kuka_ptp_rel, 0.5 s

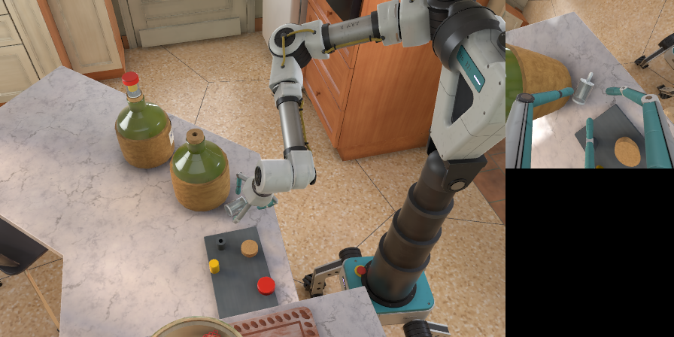R joints 70 20 -109 104 52 -94 -22, 514 -75 72, 21 -37 -90, -39 82 -43, 75, tips 0 -44 199, 38 22 200, -38 22 199. Torso joints 463. Base. Camera 549 687 1137, -5 -65 -76, -100 8 0

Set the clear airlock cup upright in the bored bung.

PTP_REL {A1 -0.25, A2 -0.36, A3 -0.75, A4 -1.08, A5 -0.33, A6 0.55, A7 -1.98}
GRIP(75.1)
